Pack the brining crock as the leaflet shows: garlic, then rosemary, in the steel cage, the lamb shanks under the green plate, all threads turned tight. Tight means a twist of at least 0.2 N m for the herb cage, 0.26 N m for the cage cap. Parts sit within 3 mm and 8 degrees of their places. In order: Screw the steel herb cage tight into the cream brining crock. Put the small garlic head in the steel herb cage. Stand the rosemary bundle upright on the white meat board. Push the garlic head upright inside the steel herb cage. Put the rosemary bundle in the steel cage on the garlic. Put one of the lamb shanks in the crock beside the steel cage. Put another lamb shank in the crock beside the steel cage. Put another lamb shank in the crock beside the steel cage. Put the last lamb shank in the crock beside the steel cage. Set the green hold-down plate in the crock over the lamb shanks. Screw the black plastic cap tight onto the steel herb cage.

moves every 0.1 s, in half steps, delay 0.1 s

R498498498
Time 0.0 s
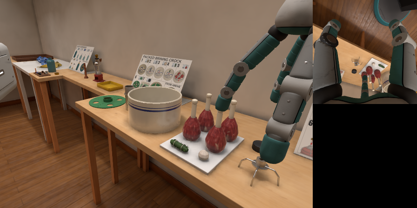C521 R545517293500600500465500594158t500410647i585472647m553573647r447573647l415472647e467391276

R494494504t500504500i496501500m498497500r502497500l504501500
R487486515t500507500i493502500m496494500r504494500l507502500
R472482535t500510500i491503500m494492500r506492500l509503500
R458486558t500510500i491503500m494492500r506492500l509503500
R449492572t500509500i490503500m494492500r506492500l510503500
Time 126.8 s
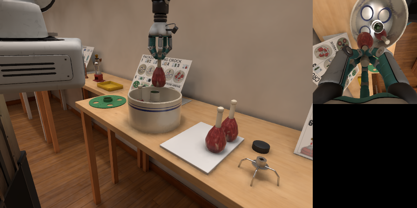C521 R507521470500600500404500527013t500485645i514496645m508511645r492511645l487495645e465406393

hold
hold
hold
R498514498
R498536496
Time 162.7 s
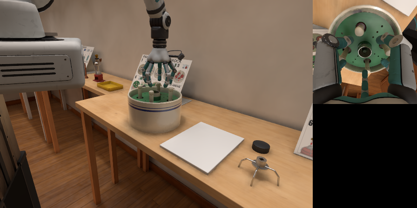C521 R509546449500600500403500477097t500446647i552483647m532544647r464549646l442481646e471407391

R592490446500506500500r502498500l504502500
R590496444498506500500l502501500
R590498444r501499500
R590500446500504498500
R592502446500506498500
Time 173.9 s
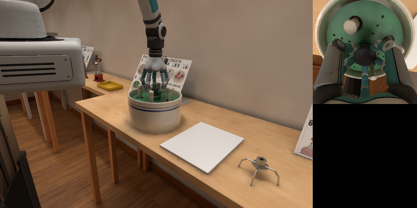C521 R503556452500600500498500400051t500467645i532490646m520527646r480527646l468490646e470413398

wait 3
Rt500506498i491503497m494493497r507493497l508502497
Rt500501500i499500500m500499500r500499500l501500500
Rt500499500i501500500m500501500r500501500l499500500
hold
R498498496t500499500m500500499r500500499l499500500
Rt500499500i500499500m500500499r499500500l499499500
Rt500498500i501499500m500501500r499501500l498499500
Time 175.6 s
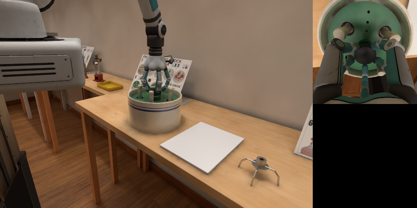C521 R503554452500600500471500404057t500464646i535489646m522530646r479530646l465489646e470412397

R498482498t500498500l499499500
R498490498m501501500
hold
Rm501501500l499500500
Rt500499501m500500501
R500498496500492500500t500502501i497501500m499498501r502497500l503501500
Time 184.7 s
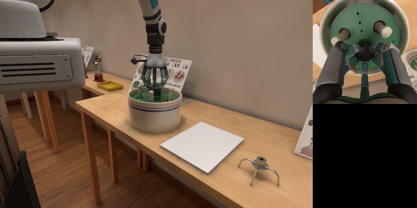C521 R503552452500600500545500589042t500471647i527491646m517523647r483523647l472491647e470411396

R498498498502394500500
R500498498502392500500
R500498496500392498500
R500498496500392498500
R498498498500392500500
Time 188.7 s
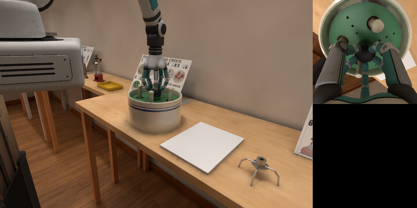C521 R503554452500600501564500424043t500471647i526492646m518524647r483525647l473491647e470411397

R498508498500608502500
R500506498500594502500i509500503
R500506496500566502500r500497500l500501500
R500504496500538502500i509500503m498497499l499500500
R500504496500518502500
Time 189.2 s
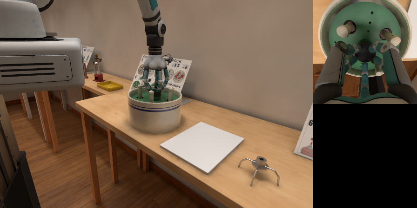C521 R503554452501600500480501402043t500471647i527492646m518524647r483523646l473491647e470411397

Ri506500502
Ri496499498r500499500
Ri493499498m497499500
R498500500502492500500
R498494500502478500500i497500499r500500501
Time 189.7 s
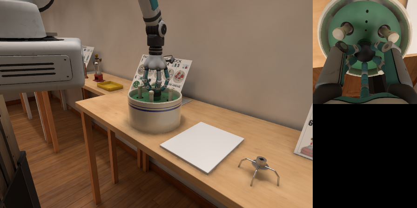C521 R503554452500600500469500405041t500471647i531491648m518522647r483522646l472491647e470412397

R500492498502452500500m497499499
R500494498500422500500i499500499m498499499r500501500
R498496496500404498500m500501500r500501500
R498498496502398500500m502501500
R498498496502396500500m502501500r500501500
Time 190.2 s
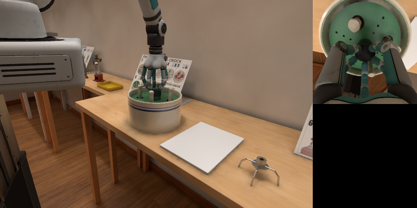C521 R503553452500600500522500403040t500471647i528491646m515522646r483522647l472491647e470411397

R500498498500396500500
R500498498500396500500
R500498498500396500500
R498498496500396500500
R498498498500396500500
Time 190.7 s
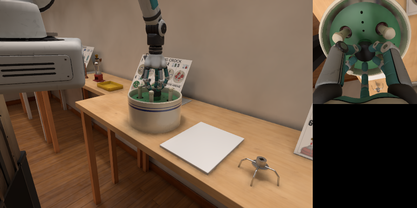C521 R503553452500600500593500463041t500471647i528491646m517523646r483523647l472491647e470411397

R498498498500396500500
R500498498500396500500
R500498496502396500500
R500498496502396500500
R498498496500396500500
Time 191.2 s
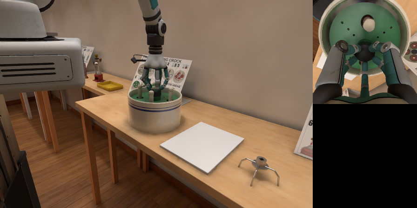C521 R503553452500600500588500547042t500471647i528491646m517523646r483523647l472491647e470411396

R498498498500396500500
R498498498500398500500
R500498498500398500500
R500498498500396498500
R500498496500396498500
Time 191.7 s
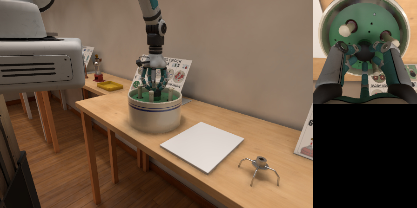C521 R503553452500600500502500600042t500471647i528491646m517523646r483523647l472491647e470411396

R498502496500428500500
R498508498500484500500
R498510498500536500500
R498506496500574500500
R498506496500594500500
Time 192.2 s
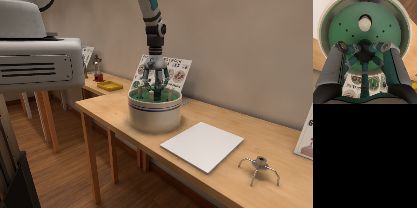C521 R503554452500600500464500593041t500471647i528490646m517523646r483523647l472491646e470412397

R498506496500602500500i500502501
R498506496500602500500
R498506496502602500500l501499500
R498508496502602500500m500501501
R498508496500602500500i501502501
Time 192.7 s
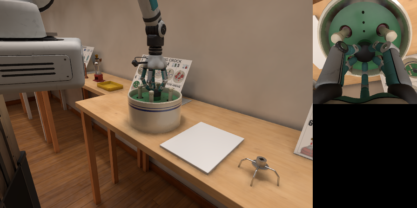C521 R503554452500600500542500591042t500471647i527490646m517523646r483524647l471492647e470412397

R498508496500602502500i501502501r500500499l502499500
R498508496500602500500
R498506496500600500500m500499499
R498506496500600500500r501499499
R500506496500588500500l503498500
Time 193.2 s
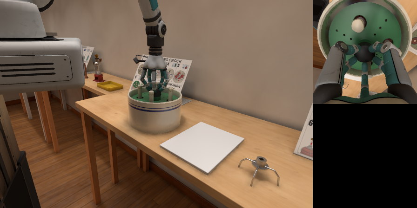C521 R503554452500600500599500513043t500471647i527492646m517524647r482524646l471492646e470412397

R498504496500564500500i502501501r501498500l503498501
R498502496500538500500i502501501
R498502496500518498500
Ri499499500
Rr498498501l503500499
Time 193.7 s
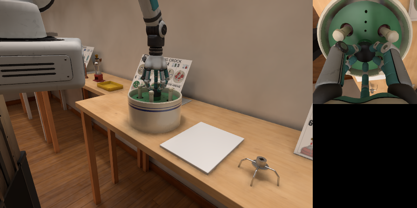C521 R503554452500600500593500464042t500471647i529492647m517523646r484524646l472490648e470412397

Ri499499499
R498500498t500496500i502498499m501503500r496501500l500498498
R498494498t500493500i506497499m504506500r495505500l496497498
R498492498t500491500i509496500m506509501r494508500l491496499
Ri507498500m505506500r496506500l491498500
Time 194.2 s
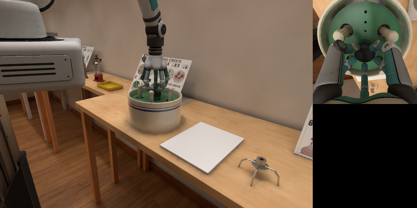C521 R503554452500600500593500463051t500466647i532490646m519527646r480526647l471489646e470412397

Rm502503500r499504500
Ri501500500l498501501
R500502498
R498508498
R498512498500502500500
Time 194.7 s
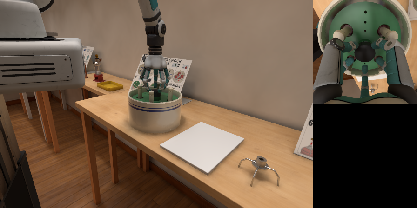C521 R503554452500600500593500463061t500462647i537488646m523531646r478531647l463488647e470411397

R498512496
R500510496
hold
hold
hold
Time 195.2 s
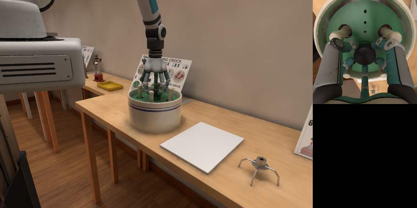C521 R503557452500600500593500462061t500462647i537488646m523531646r478531647l463488647e471413398

R498498498500502500500t500504500i497501500m498497500r502496500l504501500
R498498498500504500500t500505500i496501500m497496500r503495500l506502500
R498498498500508500500t500505500i496501500
R500498496502512500500t500505500i496501500m497496500r500499499l506502499
R500498498502518500500t500500499i496502500m500500499l501500499
R498498498500524500500t500504498i496502498m496496498r504494497l507502497
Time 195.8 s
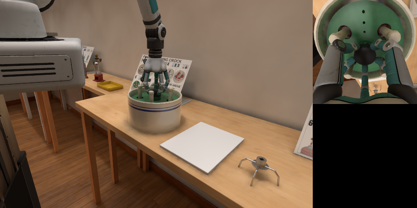C521 R503557452500600500591500458055t500466647i533489646m521529647r479529647l467490647e471413398

R498498498500528500500t500513495i485506493m489487493r511484493l518505492
R500498496500530500500t500520492i475509487m482478487r517476487l528507486
R500498496500530500500t500522490i473511485m479475484r518473484l531507484
R500496498500530500500t500521490m478477485r517474485
R500496498500532500500i473514485
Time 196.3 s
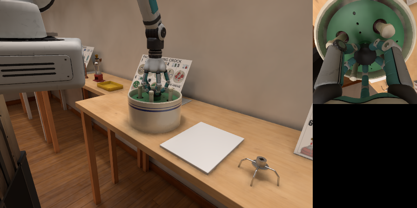C521 R503557452500600500579500439051t500468646i531487646m522526646r482528646l469492646e471413398

R500496498500532500500i474515485r515474485l530505485
R500496498500532500500i474516485r514473485l530503485
R500496498502530500500i474517485m476479484
R500496498502524500500m475479484r512472485l530501485
R500498496500492500500i475519485m474480484r511471485l530499485
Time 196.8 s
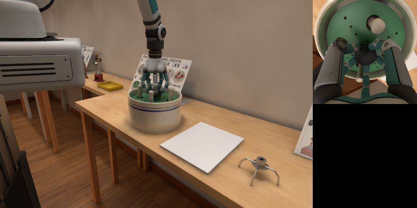C521 R502557452500600500559500419051t500468646i530485646m524525646r484529646l469494646e471413398

R498498496i476521485m473481485r510470486l531497485
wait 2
Ri476520485r512471485l531499485
Rt500512495i485511493m487487493r508484493l518502493
Rt500501500i498501500m498499500r501498500l502500500
Rt500499500i501500500m500501500r499500500l499500500
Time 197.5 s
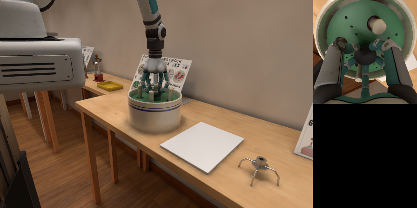C521 R502557452500600500563500422051t500468646i531487646m522526646r482529646l469492646e471413398

Rr499500500
Rt500500499i500501499m499501499l500499499
Rt500499500i500501500m499501500r499500500l500499500
Rt500497500i502500500m501502500r498502500l498498500
Ri503501500m501502500
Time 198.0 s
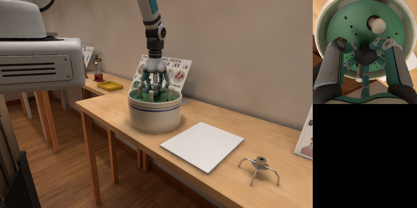C521 R502557452500600500562500421056t500465646i533485646m524529646r482531647l467492646e471413398

hold
Rm500500499
Ri500500499m499499500
Ri500501500m499500500r499499500l498498500
Rt500499500m499501501r498499500
Ri501502501m499501500
Rm499501500l499499500
R500490498r499500500l500499500
R500474498
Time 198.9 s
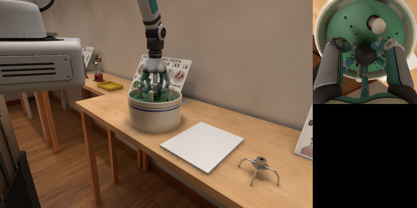C521 R502557452500600500561500421061t500462646i536488646m523530646r478531647l463489647e471413398

R498452496
R496428494
R492412490
R481408479
R469414469
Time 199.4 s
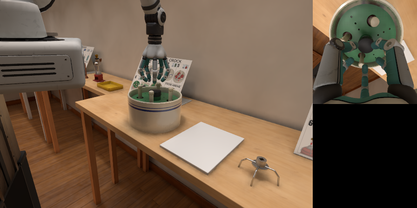C521 R501541451500600501561501421061t500462646i536488647m523531646r478531647l463488647e466405391

R458426460
R458444458
R467462467
R479478479
R492490490
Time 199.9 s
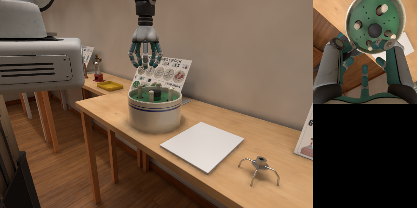C521 R492525442500600501561500421061t500462646i536488647m523531646r478531647l463488647e456394376

hold
hold
hold
hold
hold
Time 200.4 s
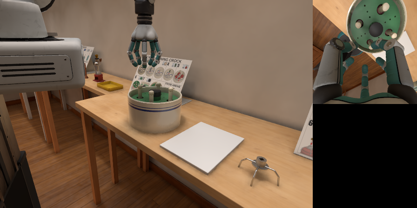C521 R492525442500600500561500421061t500462646i536488647m523531646r478531647l463488647e455393375

hold
hold
hold
hold
hold
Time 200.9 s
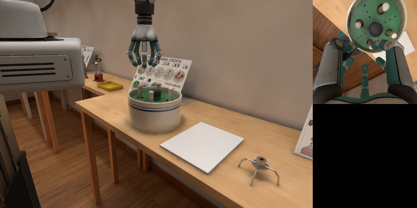C521 R492525442500600500561500421061t500462646i536488647m523531646r478531647l463488647e455393375

done
